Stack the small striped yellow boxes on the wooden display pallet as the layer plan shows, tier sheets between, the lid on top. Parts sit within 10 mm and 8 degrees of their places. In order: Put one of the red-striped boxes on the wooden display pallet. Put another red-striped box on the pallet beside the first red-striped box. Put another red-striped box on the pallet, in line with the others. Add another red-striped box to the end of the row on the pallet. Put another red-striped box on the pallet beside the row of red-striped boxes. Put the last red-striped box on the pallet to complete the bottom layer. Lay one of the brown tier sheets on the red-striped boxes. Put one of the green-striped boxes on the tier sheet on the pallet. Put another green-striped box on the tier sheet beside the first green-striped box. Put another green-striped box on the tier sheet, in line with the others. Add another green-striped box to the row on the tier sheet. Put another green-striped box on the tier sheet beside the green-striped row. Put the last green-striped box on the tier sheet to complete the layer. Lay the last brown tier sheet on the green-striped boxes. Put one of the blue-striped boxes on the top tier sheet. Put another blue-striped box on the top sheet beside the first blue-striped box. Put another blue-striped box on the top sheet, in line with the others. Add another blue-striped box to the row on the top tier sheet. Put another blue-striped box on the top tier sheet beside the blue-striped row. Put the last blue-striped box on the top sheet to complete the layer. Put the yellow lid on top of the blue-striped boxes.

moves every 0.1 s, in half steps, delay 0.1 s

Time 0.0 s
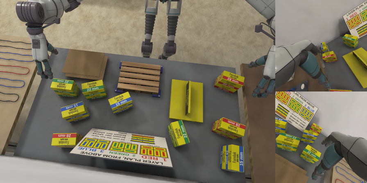C567 R388699369500600501494501400119t521486652i530630654m506630655e388706489 L625676337500600500506500600119t522514652i530370654m506370654e693685432

hold
R500498500 L500498500
Re497502497 Le498504496
R500498500e494506495 L500498500e498510490
Re492510493 Le496516486
Re491510492 Le495518482
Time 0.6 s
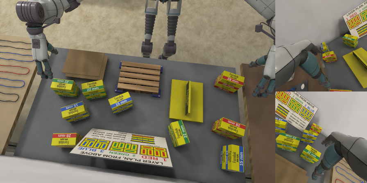C567 R388699369500600501494501400119t521486652i530630654m506630655e387707489 L626676337500600500506500600119t522514652i530370654m506370654e693686431

Re489512491 Le494520479
R500498500e488514489 L500498500e494524476
Re486514488 Le494524476
Re486514488 Le493524475
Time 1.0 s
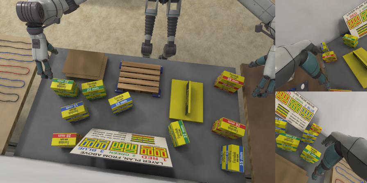C567 R388699369500600501494501400119t521486652i530630654m506630655e385709487 L625676337500600500506500600119t522514652i530370654m506370654e692691427

Re488514489 Le493524475
Re489514491 Le491524476
R500500500e489512491 L500500500e493520478
Re491512492 Le495518482
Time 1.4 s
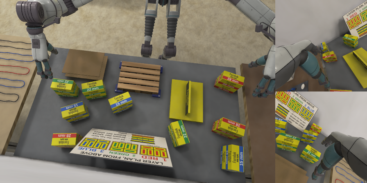C567 R388699369500600500494500400119t521486652i530630654m506630655e382713484 L626675337500600500506500600119t522514652i530370654m506370654e690697421

R500502500e492510493 L500502500e495516485
Re495506496 Le495512488
R502502501e497506497 L500502500e497508492
hold
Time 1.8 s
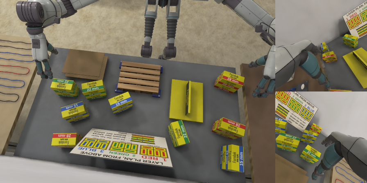C567 R388699369500600501494501400119t521486652i530630654m506630655e381714483 L625676337500600500506500600119t522514652i530370654m506370654e689699419

R500502500
hold
hold
hold
hold
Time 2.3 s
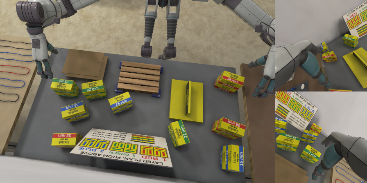C567 R388699369500600501494501400119t521486652i530630654m506630655e381714483 L625676337500600500506500600119t522514652i530370654m506370654e689699419

Lt500503499i500495498m500498499
Lt498513494i500490495m500490495
Lt498521488i500477485m500481487
Lt500524483i500475482m500478484
Lt501518485i500481482m500481484
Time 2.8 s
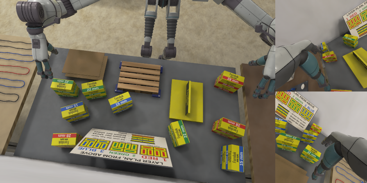C567 R388699369500600501494501400119t521486652i530630654m506630655e381714483 L625676337500600500506500600119t520527646i530359649m506359648e689699419

Lt500509490m500489489
Lt500504495i500496495m500494494
Lm500498498
hold
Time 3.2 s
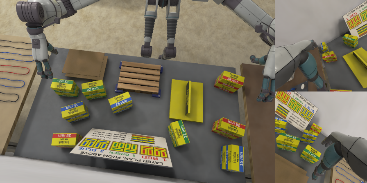C567 R388699369500600501494501400119t521486652i530630654m506630655e381714483 L625676337500600500506500600119t521544631i530341631m506340632e689699419

Rt500497499i500505498m500502499
Rt499487494i500512493m500510494
Rt498478488i500523485m500514490
Rt501475482i500523482m500521484
Rt500483486i500518484m500520484
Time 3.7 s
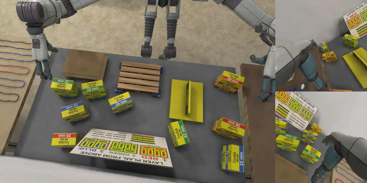C567 R388699369500600501494501400119t520469643i530647643m506642646e381714483 L625676337500600500506500600119t521545630i530340631m506340631e689699419

Rt501492492
Rt500497495m500507494
hold
Rt500499498
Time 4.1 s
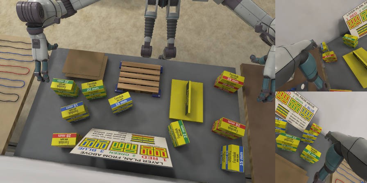C567 R388699369500600501494501400119t521456632i530660631m506659633e381714483 L625676337500600500506500600119t521545630i530340631m506340631e689699419

Rt500501501i500498502m500498502 Lt500498501i500502502m500501502
R501500496500502500500t500505504i500494505m500494505 L500504497500498500500t500495504i500505505m500505505e503496503
R503502487500506500500t500508508i500491508m500491508 L498508493500494500500t500492508i500509508m500508508e509488505
R505502473500512497500t500511509i500490509m500490509 L499516483500486500500t500490510i500510509m500510509e510480506
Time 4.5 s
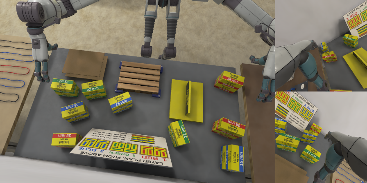C567 R388699368500600501493501400119t521459633i530656635m506656635e381714483 L625676337500600500505500600119t521541633i530344634m506343635e689699419

R506506460498518496500t501511509i500489509m500490509 L497526473500478500500t501489509i500511509m500511509e512474505
R509506444498526496500t501510507i500489508m500489508 L495536463500470500500t501489507i500511508m500511508e506478500
R514510432498532496500i500494504m500495504 L496544459500466500500t500492504i500506504m500506504e498486493
R514508424497536495500t500504502i500495503m500495503 L496548454499462502500i500505504m500505504e493484486
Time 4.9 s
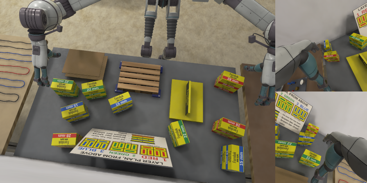C567 R390701357503600500475501403119t522473645i530641646m506642647e380710475 L625683330500600501484499599119t522526645i530358646m506357647e690694418

R515510420495538493500t500503501i500497502m500497502 L495550451499460502500t500497501e484496478
R516512418495540493500t499501501i500501500m500499500 L494550452498458499500t500499501i500501500m500501500
R516510418495540496500t500499499i500495502m500497501 L493548451498460499500t500501500i500506502m500504501e471506466
R517512420495538496500t500495497i500500501m500499500 L494552452498460499500t500505497i500501500m500501500e474496469
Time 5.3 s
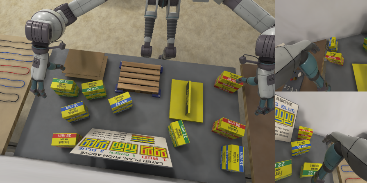C567 R393702343507600498453501412119t521476646i530640647m506640648e384712463 L624692322500600501460499592119t521524646i530361648m506360648e687694414

R517510420495538496500t500501501i500500501m500500501 L494550452498460499500t500499500e471498466
R517508420494538498500t500506502i500498500m500499500 L494550452498460499500t500494502i500501500m500501500e469494465
R517512420494538498500t500500499i500499500m500500501 L493552451500460500500t500487505i500507502m500504501e466492462
R516512421494538498500t500501500i500501499 L495548451498458499500t500484505i500510504m500506502e468482464
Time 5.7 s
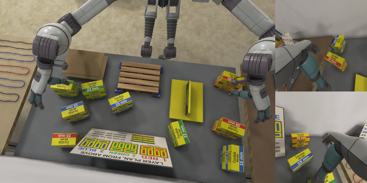C567 R397704324509599492428501430119t522478646i530637649m506638649e394714441 L623704310500600501432499574119t521519648i530365649m506363649e679692406

R517512420494538498500t500503501i500498501m500499500 L493550454498460499500t500504499i500494498m500497500e466474462
R517510420493538499500t500510504i500493502m500497500 L494546452498460499500i500492498m500496499e467472465
R519510421493540499500t500513504i500491503m500496500 L494546455498462499500m500496499e464468463
R519512421493540499500t500496499i500505499m500502500 L495540461498466499500e467470468
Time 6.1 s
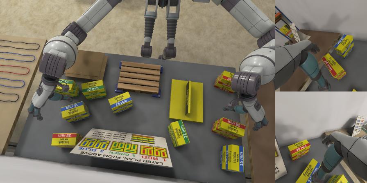C567 R400706308509599486412501452119t521485649i530631651m506636650e406714425 L622714300500600501414499551119t521522647i530361648m506361649e672687398

R519514421493538499500i500508498 L496534468500474500500e471478475
R519512421492538501500i500506498 L499520477499482502500e482482484
R518518422492538501500 L501514487497488500500e491482489
R518528428494534500500 L500506494
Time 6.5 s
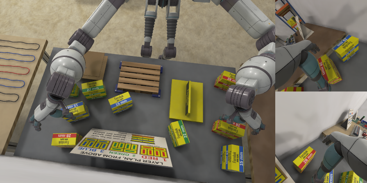C567 R403709293506598480403501475119t521478647i530639649m506639650e415712414 L621719296499600501408499539119t522523647i530361648m506361649e668683394

R514536438494530500500 L498502499500498500500
R513542452496524502500
R509544465496518502500
R504536480496510502500 L500498500
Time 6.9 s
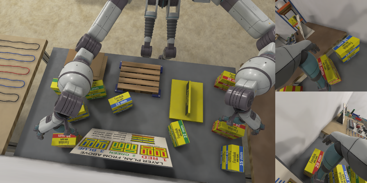C567 R405716281502597476400501495119t522477647i530639649m506639650e429709401 L621719295500600500407500537119t521523647i530361648m506361649e667682393

R504528490
R500514497499502502500
hold
hold
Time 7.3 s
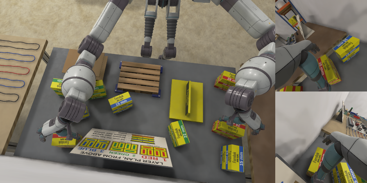C567 R406720279500597475400500497119t522477647i530639649m506639650e431710401 L621719295500600500407500537119t521523647i530361648m506361649e667682393

hold
hold
Re483486507
Re467470511
Re460460513
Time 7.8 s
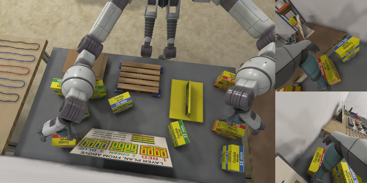C567 R406720279500597475400499497119t522477647i530639649m506639649e428708402 L621719295500600500407499537119t521523647i530361648m506361649e667682393

R500500500e463460512
Re464456511
R500498500e467456511
Re469456510
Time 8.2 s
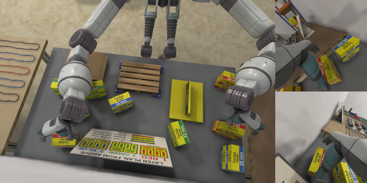C567 R406720279500597475400499497119t522477647i530639649m506639649e420699404 L621719295500600500407499537119t521523647i530361648m506361649e667682393

Re471454512
Re474452509
Re478452507
Re479452508
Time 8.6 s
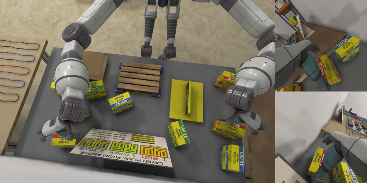C567 R406720279500597475400499497119t522477647i530639649m506639649e416692406 L621719295500600500407499537119t521523647i530361648m506361649e667682393

Re482452508
R500498500e485452508
Re489450504
Re490448505
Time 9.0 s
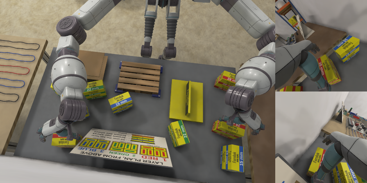C567 R406720279500597475400499497119t522477647i530639649m506639649e412679407 L621719295500600500407499537119t521523647i530361648m506361649e667682393

Re493448502
R500498500e495448503
Re497450503
Re499450504
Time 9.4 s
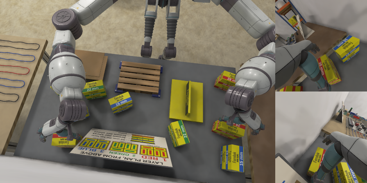C567 R406721279500597475400499497119t522477647i530639649m506639649e411672407 L621719295500600500407499537119t521523647i530361648m506361649e667682393

hold
hold
hold
hold
L499506502
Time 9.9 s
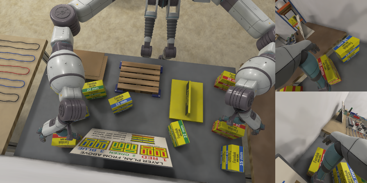C567 R406720279500597475400500497119t522477647i530639649m506639649e411665408 L621719295500600500407499537119t521523647i530361648m506361649e667682393

L499516502
L499532502
L498542499
L498550499498500499500
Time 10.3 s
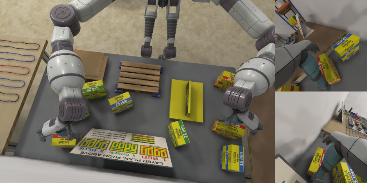C567 R406720279500597475400500497119t522477647i530639649m506639649e411665407 L621725295500600500407499537119t521523647i530361648m506361649e667685394

L500550500
L499542502
L500524500
L500512500
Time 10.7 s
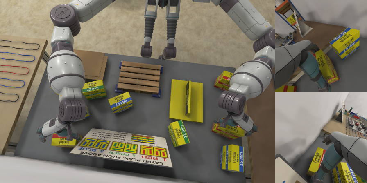C567 R406720279500597475400500497119t522477647i530639649m506639649e411665407 L621733295500600500407500537119t521523647i530361648m506361649e667689394

hold
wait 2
L500502500t500497502i500505503m500503502
L500504500t500493504i500509505m500507504
L500506500t500490505i500511505m500510505
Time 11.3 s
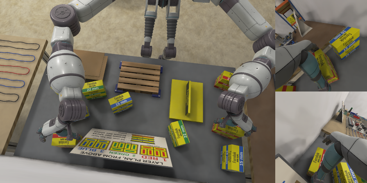C567 R406720279500597475400500497119t522477647i530639649m506639649e411665407 L621734295500600500407500537119t521522648i530363650m506362651e667689394

L500506500t500489504i500503501m500511503
Lt500500499m500511501
Lm500510500
Lt500501499i500502501m500500501
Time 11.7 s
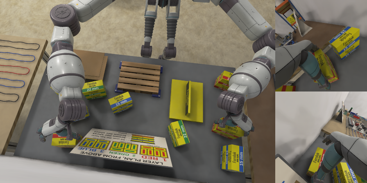C567 R406720279500597475400500497119t522477647i530639649m506639649e411665407 L621734295500600499407500537119t521517650i530366651m506375654e667690395

Lt500488504i500508503m500501501
Lt501476506i500515505m500505501
Lt501468505i499522505m500511500
hold
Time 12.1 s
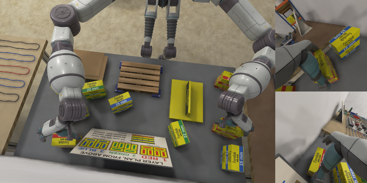C567 R406720279500597475400500497119t522477647i530639649m506639649e411665407 L621734295500600500407500537119t521515650i530367652m506377655e667690395

L500502500t501473504m500510500
L496494502500502500500m500512500e501490498
L488482508500504500500
L471464517500510500500
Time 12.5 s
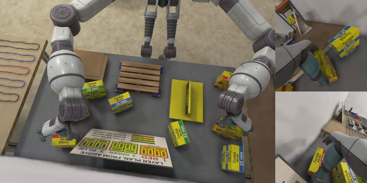C567 R406720279500597475400500497119t522477647i530639649m506639649e411665407 L620734296500600500407500538117t522510652i530369652m506376655e667688394

L455452530500514500500
L436452542500522500500t499477503e503480500
L420460552500526500500e507454498
L410468557500530500500e502438494
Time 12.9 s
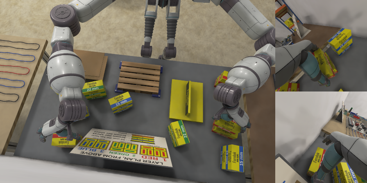C567 R406720279500597475400500497119t522477647i530639649m506639649e411665407 L609725302500600499413500549119t522510652i529367652m506375654e668683394

L406474561503532500500e498450493
R500498500 L405478563503532500500e494456492
L404486564502532501500t498477503i500522506e488460489
L402488563502532501500e481472486
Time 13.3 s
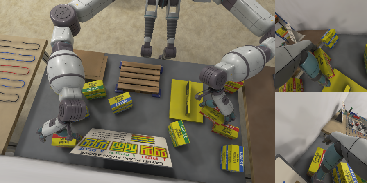C567 R406720279500597475400500497119t522477647i530639649m506639649e411665407 L590721315501600499426501567119t522511652i529367652m506375654e667674393

L401492565503532503500e473488482
L399498563503532503500e470498479
L401500562502534501500e470500479
L401502565502534501500e460502476
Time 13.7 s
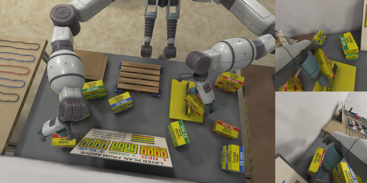C567 R406720279500597475400500497119t522477647i530639649m506639649e411665407 L570720328500600500443501582119t522511652i530366651m506375654e661672389

L401504565502532501500e459502474
L401508565502532501500e454504473
L402512563502532501500t497477503e452506473
L402514563502532501500e449508474
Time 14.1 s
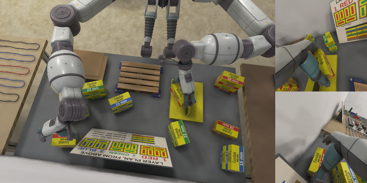C567 R406720279500597475400500497119t522477647i530639649m506639649e411665407 L552721340500600500461501592119t522511652i530366651m506375654e654673385

L403516562502532501500e439510473
L402518563502532501500e439512473
L403518562502532501500e435512474
L405516563500532500500e432510475
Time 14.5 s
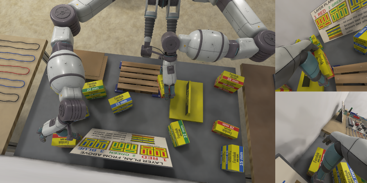C567 R406720279500597475400500497119t522477647i530639649m506639649e411665407 L529725354500600500486500599119t520511652i530366651m506375654e639675378

L410514560500530500500e432508477
L423514552502526501500t499478503m500515501e444510482
L436510540500522503500e454508489
L458508527500514503500e468508494
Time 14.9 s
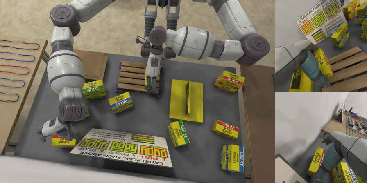C567 R406720279500597475400500497119t522477647i530639649m506639649e411665407 L512728366501600500506500600119t521511652i530366651m506374654e626677374

L474504517502508501500e480502496
L489502509502504501500
hold
hold
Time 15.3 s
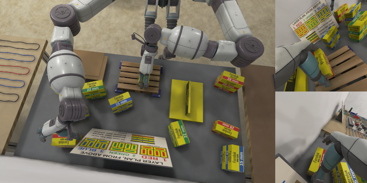C567 R406720279500597475400500497119t522477647i530639649m506639649e411665407 L507729369500600500512500599119t521511652i530366651m506374654e623677373

R502506501 L502508501
R500514503 L500518503500498500500
R500530503499500502500 L500534503500498497500
R500540503e497510500 L499542502t500479503i499524506
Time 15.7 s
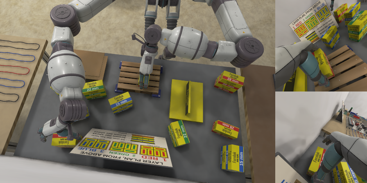C567 R406722280500597475400500497119t522477647i530639649m506639649e411667408 L507732369500600500511499599119t521510652i530366651m506374654e623679373

R502550501 L498536499
R502546501 L500522500
R503538500
R500524500
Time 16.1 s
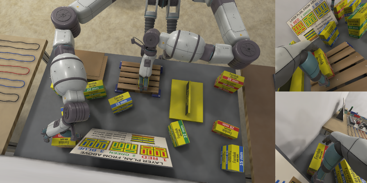C567 R406731280500597475400499497119t522477647i530639649m506639649e411669408 L507738369501600500511499599119t521511652i530366651m506375655e623682373

R500510500 L500498500
hold
R500500500
hold
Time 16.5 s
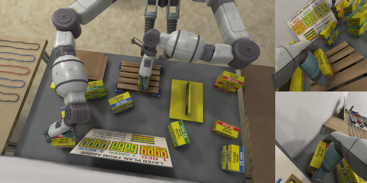C567 R406734280500597475400499497119t522477647i530639649m506639649e411671408 L507738369501600500511500599119t521511652i530366651m506375655e623683373

Rt500501501i500497501m500498501 L500500500t499486503i500518505m500512501
R500502500t500505503i500494503m500495503 Lt500495501i500506502m500504500
R500504500t500508505i500491505m500492505 L500502500t500499500i500499500m500499500
R500506500t500510505i500490505m500490504 Lt500499500
R500506500t500506502i500499500m500489502 Li500501500m500500501
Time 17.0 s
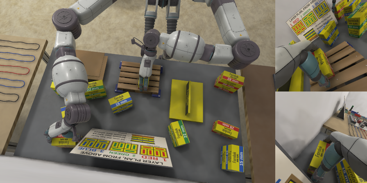C567 R406734280500597474400499497119t521480649i530635651m506631654e411671408 L507739369501600500511500599119t522513651i530362650m506372654e623683373

Rt500502500m500489500 Lt500500501
Rm500489500 Lt500500501i500500499m500498500
Rt500513504i500491503m500498500 Lt500504499i500495496m500494498
Rt500527507i499485505m500496501 L500498500t500507497i500491493m500490495
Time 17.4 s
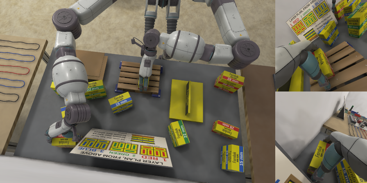C567 R406735280500597475400499497119t521481649i530632652m506623654e411671408 L507738369501600500511500599119t521517651i530362649m506370655e623683373

Rt500537507i499480505m500492501 L500488497t500510494i500490492m500490494e498486499
Rt500534506i499479505m500490501 L500470494t500507496i500495497m500494497e503474497
Ri499477506m500489501 L504448490500498500500t500501498i500500501m500499499
R497504500m500488501 L513434488500496500500t500497500i500503503
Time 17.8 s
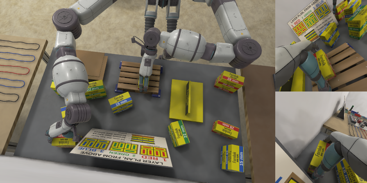C567 R406735280500597474400499497119t521487652i530632652m506625654e411671407 L507733369501600500511500599119t521525646i530353643m506360649e623679373

R499492502500498500500 L530436478500490500500i500504502
R500476503 L549454468500484500500i500503502e537470509
R502444504e493470508 L568476456500478500500t501500501i500503502e553480515
R508414507500498500500e493458508 L583492448500474500500i500503502e562492520
